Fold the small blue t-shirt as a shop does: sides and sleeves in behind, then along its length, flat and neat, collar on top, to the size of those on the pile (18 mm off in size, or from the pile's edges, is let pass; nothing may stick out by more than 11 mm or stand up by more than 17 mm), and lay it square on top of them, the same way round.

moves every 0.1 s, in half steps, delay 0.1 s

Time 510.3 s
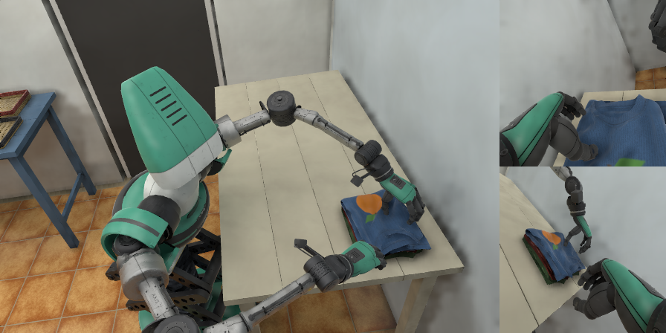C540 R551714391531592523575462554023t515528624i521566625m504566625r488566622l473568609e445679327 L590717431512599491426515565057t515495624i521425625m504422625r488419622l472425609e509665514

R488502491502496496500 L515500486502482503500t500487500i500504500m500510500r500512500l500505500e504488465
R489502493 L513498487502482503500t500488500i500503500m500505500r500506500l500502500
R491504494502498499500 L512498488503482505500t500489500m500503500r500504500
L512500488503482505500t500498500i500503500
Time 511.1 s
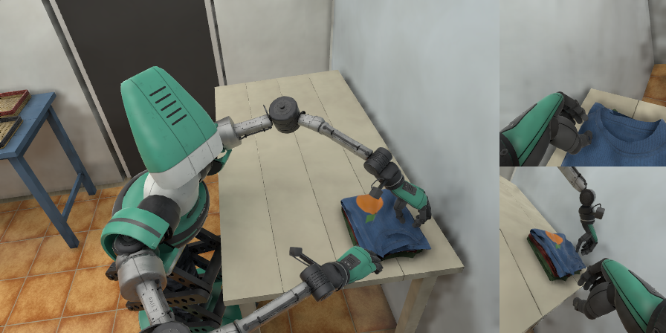C540 R549715389532591525573459555023t515528624i521566625m504566625r488566622l473568609e442682325 L595717427506600496411507546021t515472624i521437625m504435625r488433622l472431609e510662500

Lt500499500i500499500m500500501
Lt499505502i500495501m500498501
Lt499508502
L500500500t500506501i500496501m500497500r500499500l500499500
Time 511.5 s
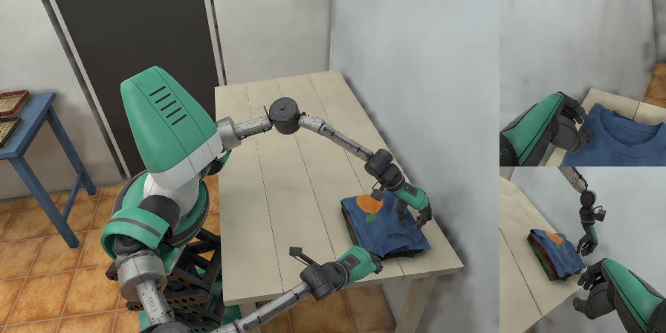C540 R549715389532591525573459555023t515528624i521566625m504566625r488566622l473568609e442682325 L595718426506600497411507545020t515470624i521435625m504435625r488433622l472431609e510663498

L500504500t500503500i500498500
L501508502
L501514502l500499500
L501518502
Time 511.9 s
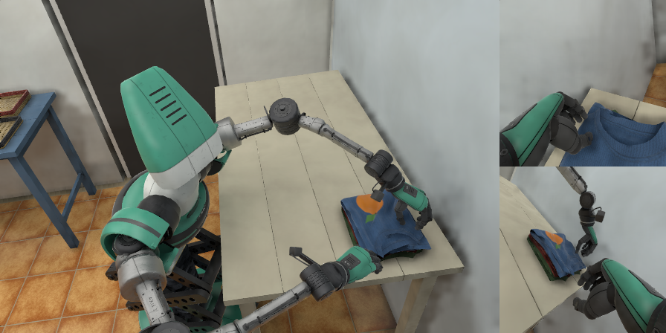C540 R549715389532591525573459555023t515528624i521566625m504566625r488566622l473568609e442682325 L595719426506600497411507545026t515474624i521433625m504432625r488432622l472430609e511663498

L501520502
L500518500
L500518500
L498518501
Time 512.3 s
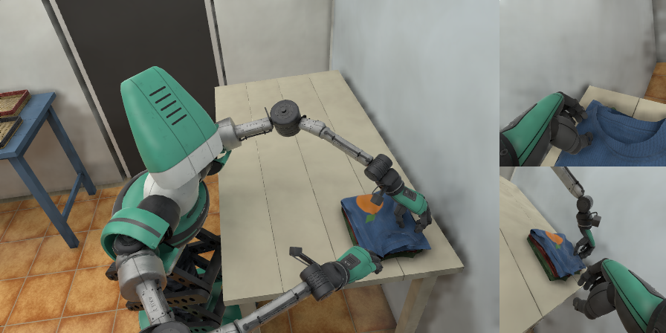C540 R549715389532591525573459555023t515528624i521566625m504566625r488566622l473568609e442682325 L596723426506600497411507545027t515474624i521433625m504432625r488432622l472430609e511665498

L498516501
L500512500
L500508500
hold
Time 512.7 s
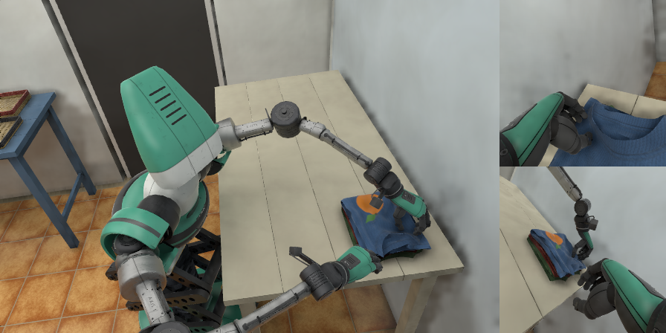C540 R549715389532591525573459555023t515528624i521566625m504566625r488566622l473568609e442682325 L596726426506600497411507545026t515474624i521433625m504432625r488432622l472430609e511666498

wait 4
Lt501501501
hold
Lt501498500i500503500m500503500r500503500l500503500
Lt500494500i500505500m500505500r500506500l500505500
Li500505500m500505500l500505500
Lt500495500i500505500m500505500r500506500l500505500
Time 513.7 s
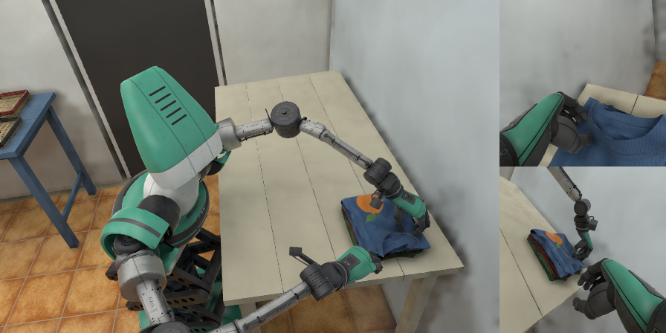C540 R549715389532591525573459555023t515528624i521566625m504566625r488566622l473568609e442682325 L596726426506600497411507545022t515472625i521435625m504435625r488435622l472432609e511666498

Lt500494500i500505500m500505500r500506500l500506500
Lt500494500i500505500m500505500r500506500l500506500
Lt500494500i500506500m500506500r500506500l501506500
Lt500493500i500506500m500506500r500506500l501506500
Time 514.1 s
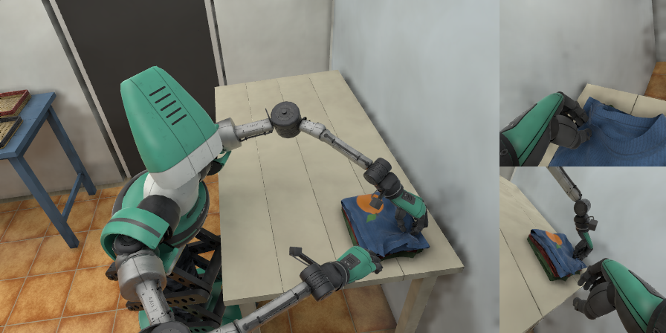C540 R549715389532591525573459555023t515528624i521566625m504566625r488566622l473568609e442682325 L596726426506600497411507545010t515466625i521441626m504441626r488442622l472440609e511666498

Lt500493499i500507499m500506499r500506499l500506500
Lt500492499i500507499m500506499r500506499l500506500
Lt500491499i500507499m500506500r500505500l500506500
Lt500496499i500507499m500506500
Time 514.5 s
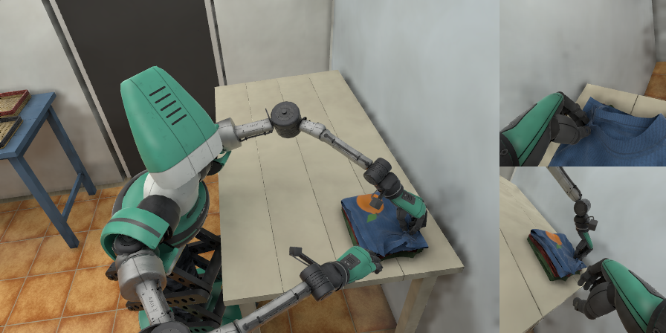C540 R549715389532591525573459555023t515528624i521566625m504566625r488566622l473568609e442682325 L596726426506600497411507545001t515462625i521445626m504447626r487449622l472447610e511666498

Lt501494498i500505499m500502499
Lt501487496i499508497m500504497
Lt501480494i499510496m500505497
Lt502477493i499511496
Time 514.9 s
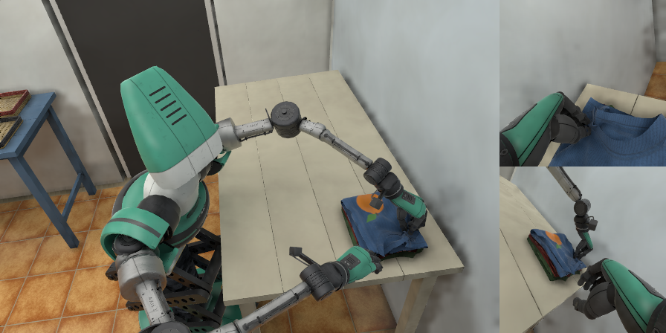C540 R549715389532591525573459555023t515528624i521566625m504566625r488566622l473568609e442682325 L596726426506600497411507545000t515463626i522448626m504449626r487452622l472451610e511666498

hold
Li498510496m501506497
hold
hold
Li499511496
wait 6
L499496498
L501494497
L500490496
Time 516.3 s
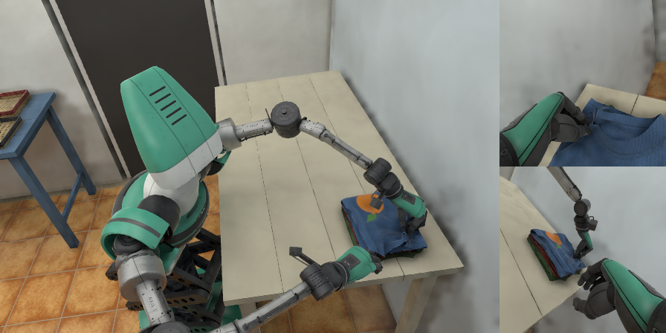C540 R549715389532591525573459555023t515528624i521566625m504566625r488566622l473568609e442682325 L596726426506600497411507545000t515462626i522449626m504450626r487452622l472451610e511666498

L500490496
L500490496
L500492496
L500494496
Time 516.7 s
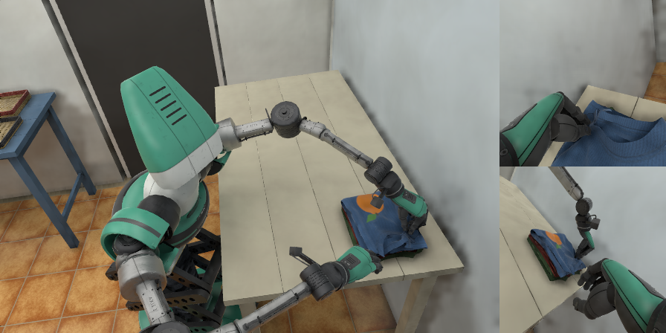C540 R549715389532591525573459555023t515528624i521566625m504566625r488566622l473568609e442682325 L596724426506600497411507545000t515462626i522449626m504450626r487453622l472451610e511666498

hold
L500498500
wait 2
L499500498
L499498494
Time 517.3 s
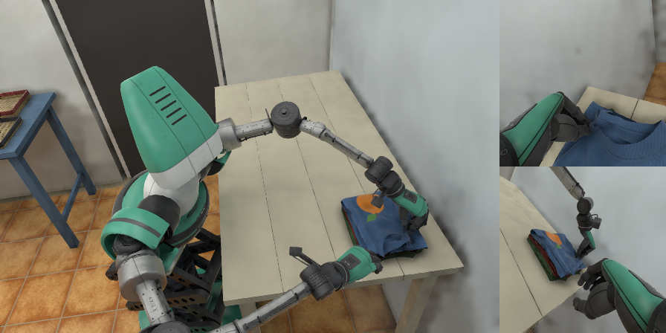C540 R549715389532591525573459555023t515528624i521566625m504566625r488566622l473568609e442682325 L596723425506600497411507545000t515462626i522449626m504450626r487453622l472451610e511666497

L499498491
L501498490
L501498490e501494483
L501498490e501494483
